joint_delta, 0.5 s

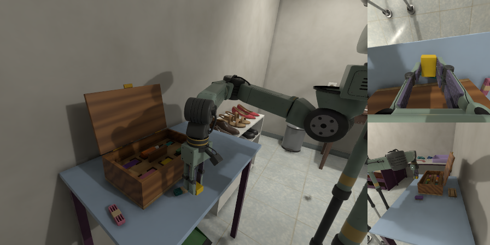R joints 11 99 -89 118 -81 87 -66, 511 320 73, 0 0 -100, 12 99 0, 33. Torso joints 615. Base. Camera 263 697 456, 58 -73 -36, -77 -63 3

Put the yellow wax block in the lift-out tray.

R550573547392588537783491 B500500500
